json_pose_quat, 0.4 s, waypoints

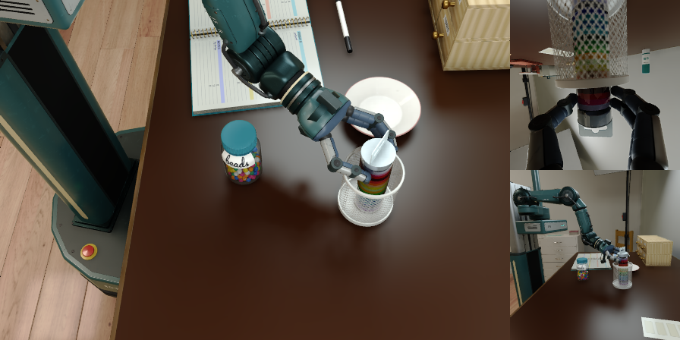R 614 -169 127, 84 -44 -33, 47 88 2, 42, tips 0 -30 122, 10 27 123, -10 26 123. Camera 569 -546 724, -17 48 -86, 97 23 -6
{"arm": {"position": [0.614, -0.169, 0.127], "rotation": [0.565, 0.203, 0.789, -0.132], "gripper": 0.042, "thumb": [0.000, -0.030, 0.122], "index": [0.010, 0.027, 0.123], "middle": [-0.010, 0.026, 0.123]}}

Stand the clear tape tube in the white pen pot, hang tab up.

{"arm": {"position": [0.607, -0.166, 0.129], "rotation": [0.564, 0.203, 0.789, -0.132], "gripper": 0.069, "thumb": [0.000, -0.047, 0.122], "index": [0.010, 0.044, 0.123], "middle": [-0.010, 0.044, 0.123]}}
